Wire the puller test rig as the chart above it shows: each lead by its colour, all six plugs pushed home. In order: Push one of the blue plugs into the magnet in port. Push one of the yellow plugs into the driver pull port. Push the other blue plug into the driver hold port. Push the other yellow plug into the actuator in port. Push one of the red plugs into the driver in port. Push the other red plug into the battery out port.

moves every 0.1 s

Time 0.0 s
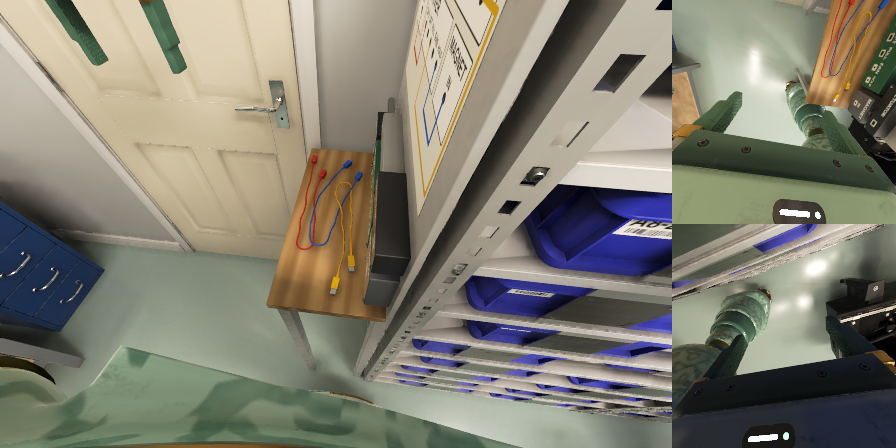C553 R610573250501600500598499479110e602478191 L434538343500600501598500479110e388507292 E512553

hold
B500501498
B498503495
B496507489
R499499499 B495510483
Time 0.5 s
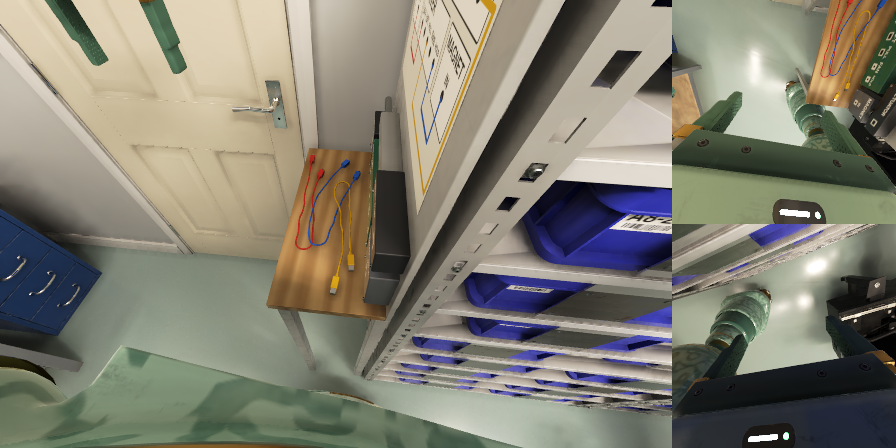C553 R610574250500600500598500479110e603478192 L434538343500600501598500479110e388507291 E512553

B494514477
B492517472
B490521466
B489524461
B488527455
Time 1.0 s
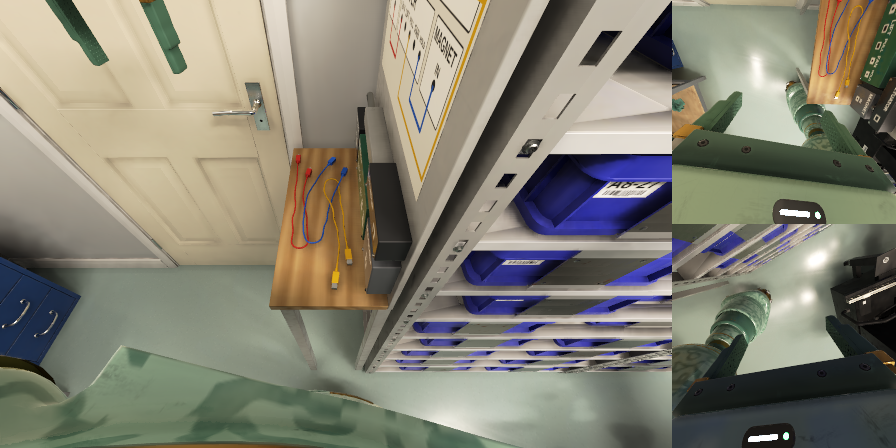C553 R610573250500600500598499479110e604478193 L434538343500600501598500479110e388507291 E512553

B486530450
B485533446
B484535443
B483538439
B483540436
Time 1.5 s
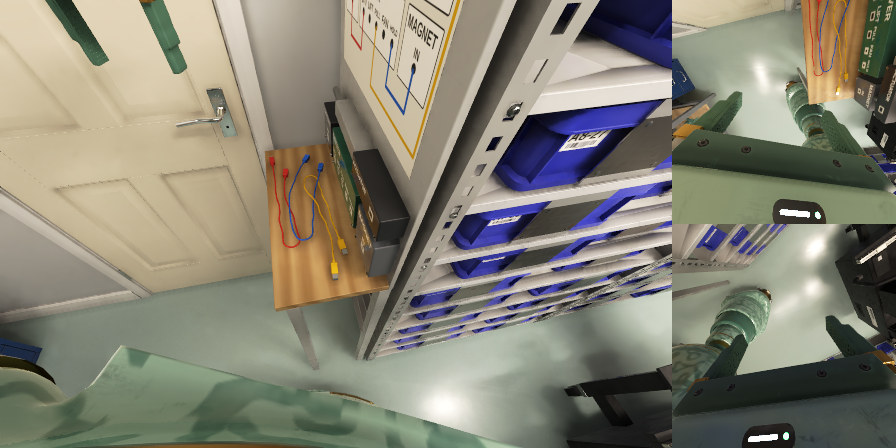C553 R610573250501600500598499479110e605478194 L434538343500600501598500479110e388507290 E512553

B482542432
B481544428
B481544428
B481545426
B480547424
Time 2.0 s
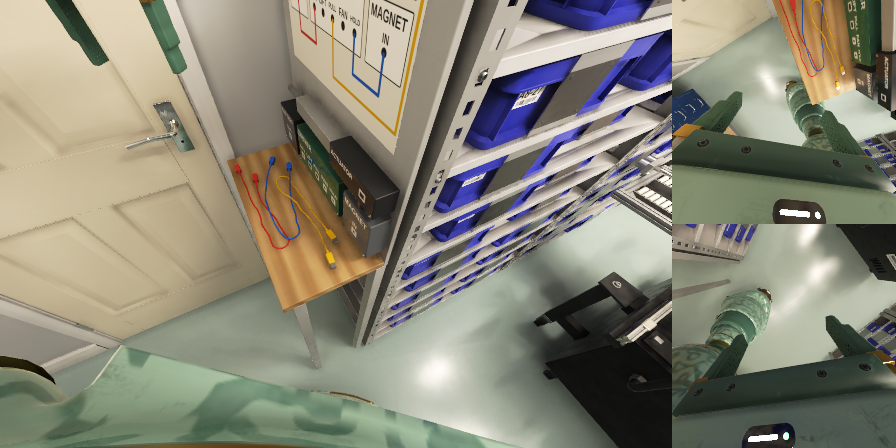C553 R610574250500600500598500479110e605478195 L434538343500600500598500479110e388507290 E512553

B480548423
B480548423
B480548422
B479548422
B480547425
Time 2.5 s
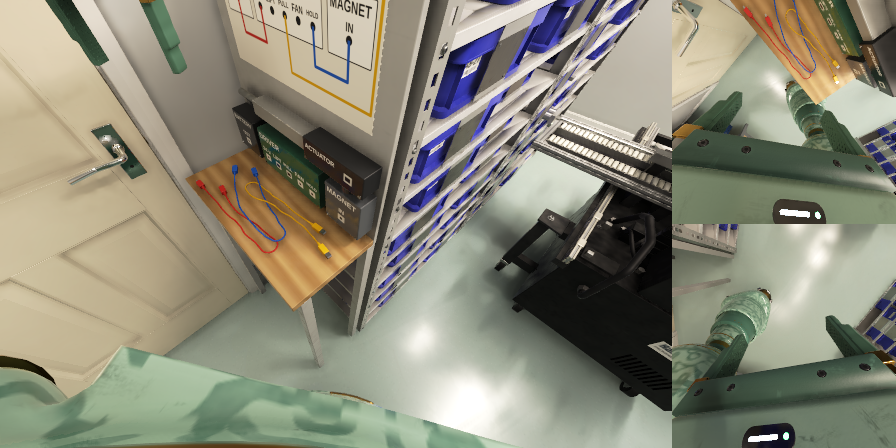C553 R610573250501600500598499479110e606478195 L434538343500600500598500479110e389507290 E512553

B480547424
B481546426
L499500500 B481543430
B482542432
B483540434
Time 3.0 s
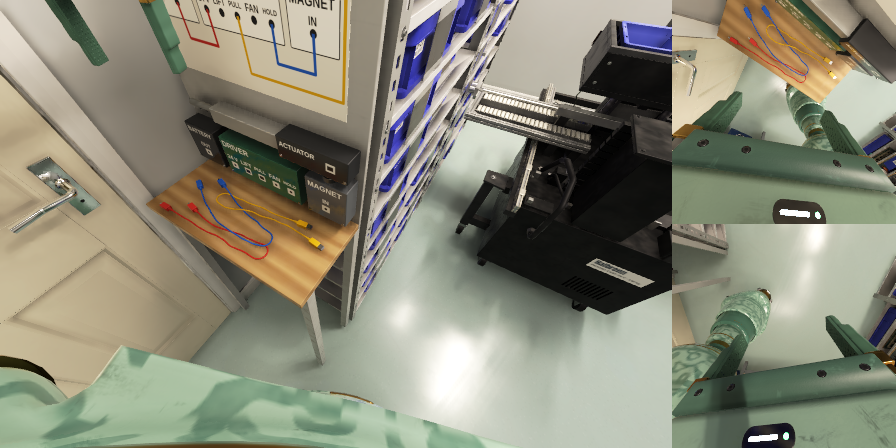C553 R610574250500600500598500479110e605478194 L434538343500600500598500479110e388507290 E512553

B483539437
B484536442
B485533446
B486530450
B487528455
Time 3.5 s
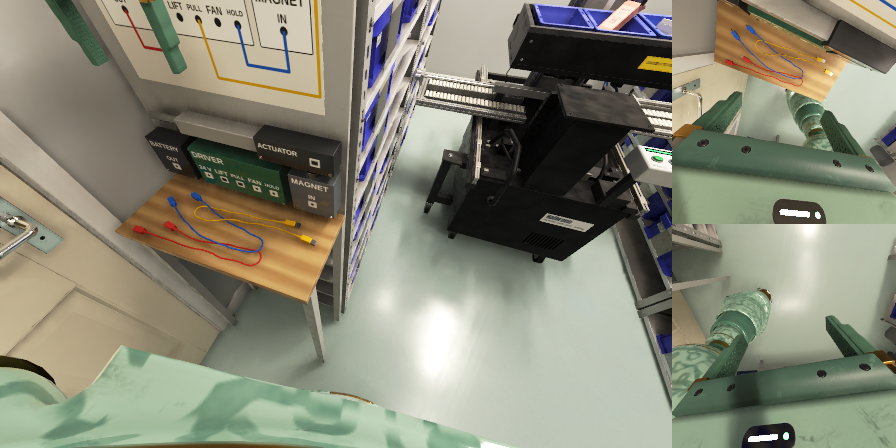C553 R610573250501600500598499479110e604478193 L434538343500600500598500479110e388507291 E512553

B489525459
B490521464
B491518470
B493515476
B495512481
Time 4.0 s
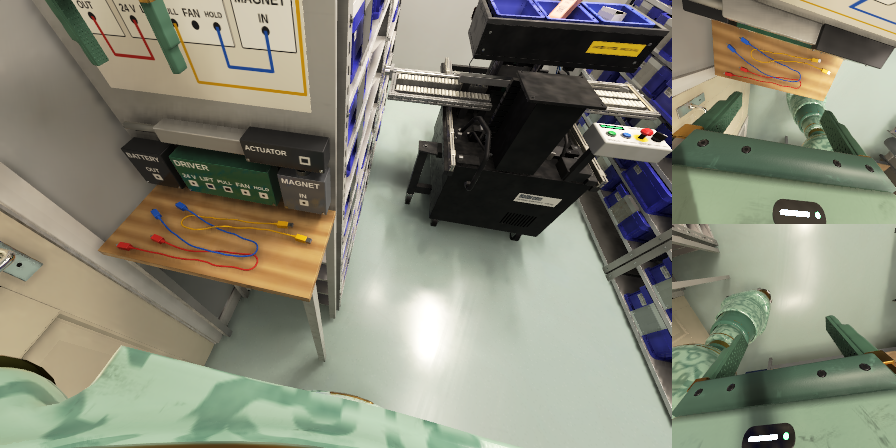C553 R610573250501600500598499479110e603478192 L434538343500600501598500479110e388507291 E512553

B496508487
B498504493
hold
hold
hold
